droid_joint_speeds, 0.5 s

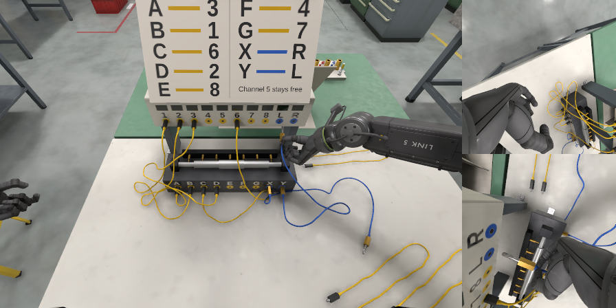R joints 84 59 -107 106 -79 33 -29, 520 -138 203, 40 89 -23, -12 -20 -97, 0, tips 13 32 90, 16 45 92, 6 38 53, -9 36 47, -18 35 42. L joints 105 108 -120 97 -51 68 -95, 357 442 239, 36 -92 -16, 0 -18 98, 23, tips 14 -15 91, 14 -64 92, 6 -37 62, -8 -34 55, -18 -33 50. Torso joints 864. Base. Head 0 53. Camera 127 1 676, 61 0 -80, 0 -100 0

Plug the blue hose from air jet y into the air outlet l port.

[0.00, 0.00, 0.00, 0.00, 0.00, 0.00, 0.00, 1.00, 0.000, -0.002, 0.001, 0.000, 0.000, 0.000, 0.000, 0.000, 0.000, 0.000, 0.000, 0.000, 0.000, 0.000, 0.000, 0.00, 0.00, 0.00, 0.00, 0.00, 0.00, 0.00, 0.71, 0.000, 0.000, 0.000, 0.000, 0.000, 0.000, 0.000, 0.000, 0.000, 0.000, 0.000, 0.000, 0.000, 0.000, 0.000, 0.000, 0.000, 0.000, 0.000, 0.00, 0.00]
